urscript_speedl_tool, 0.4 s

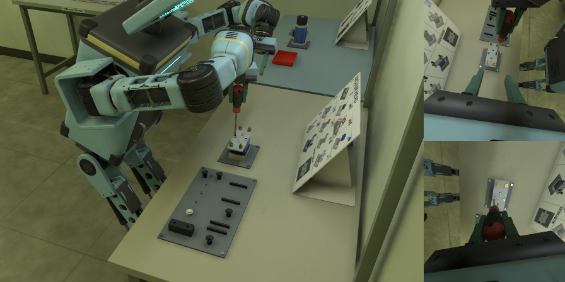R 89 625 1145, 0 100 1, 100 0 5, 33. L 156 594 1300, -23 75 -62, -94 0 35, 46. Base. Camera 856, 0 57 82, 100 -1 0

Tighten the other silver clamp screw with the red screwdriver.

speedl(in_tool([0.004, -0.006, 0.000, -0.01, 0.00, 2.23]), a=5) # right
rq_move(254) # right
speedl(in_tool([0.000, 0.000, 0.000, 0.00, 0.00, 0.00]), a=5) # left
rq_move(147) # left
set_base([0.000, 0.000, 0.000])
